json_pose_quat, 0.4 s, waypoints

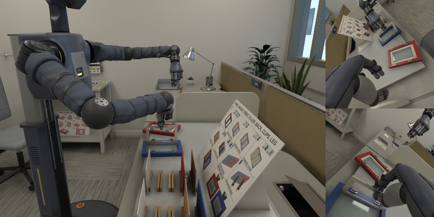R 473 40 138, -4 23 -97, -10 97 23, 0, tips 15 38 125, 25 52 126, 7 53 125, -10 43 56, -22 41 51. L 503 444 266, 0 0 -100, -16 99 0, 32, tips 15 -23 124, 24 -70 125, 7 -71 126, -10 -40 66, -21 -39 59. Base. Camera 600 -990 541, -11 95 -29, 99 11 -1
{"right": {"position": [0.473, 0.040, 0.138], "rotation": [0.013, 0.049, -0.992, -0.114], "gripper": 0.000, "thumb": [0.015, 0.038, 0.125], "index": [0.025, 0.052, 0.126], "middle": [0.007, 0.053, 0.125], "ring": [-0.010, 0.043, 0.056], "little": [-0.022, 0.041, 0.051]}, "left": {"position": [0.503, 0.444, 0.266], "rotation": [0.001, 0.082, -0.997, 0.000], "gripper": 0.032, "thumb": [0.015, -0.023, 0.124], "index": [0.024, -0.070, 0.125], "middle": [0.007, -0.071, 0.126], "ring": [-0.010, -0.040, 0.066], "little": [-0.021, -0.039, 0.059]}, "base": [0.000, 0.000, 0.000]}

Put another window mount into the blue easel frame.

{"right": {"position": [0.474, 0.037, 0.136], "rotation": [0.015, 0.049, -0.992, -0.114], "gripper": 0.011, "thumb": [0.016, 0.030, 0.125], "index": [0.025, 0.062, 0.126], "middle": [0.007, 0.062, 0.125], "ring": [-0.010, 0.042, 0.058]}, "left": {"position": [0.503, 0.445, 0.266], "rotation": [0.001, 0.081, -0.997, -0.001]}}
